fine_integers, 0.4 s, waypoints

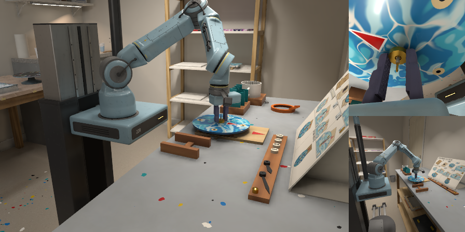R 486 0 49, 0 1 -100, -68 -73 0, 23. Base. Camera 766 -926 364, -42 86 -30, 90 43 -1
48581,-47,4887,-29202,11480,86,2285,0,0,0

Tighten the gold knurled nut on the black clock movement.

48332,319,4780,-26116,17385,58,0,3,-2,0
